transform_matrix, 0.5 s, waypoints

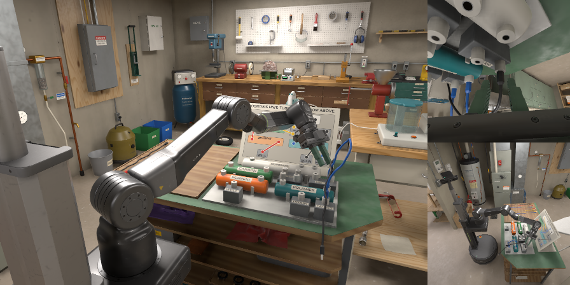R 654 -447 1002, -45 -52 -72, 78 -63 -3, 27. Base. Camera -433 -467 1445, 86 37 -33, 39 -92 -2
matrix: 0.435 0.777 -0.454 0.654 0.576 -0.628 -0.523 -0.447 -0.692 -0.034 -0.721 1.002; gripper: 0.027
base: 0.000 0.000 0.000

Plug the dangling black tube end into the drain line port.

matrix: 0.008 0.933 -0.361 0.574 0.884 -0.175 -0.433 -0.415 -0.467 -0.316 -0.826 1.012
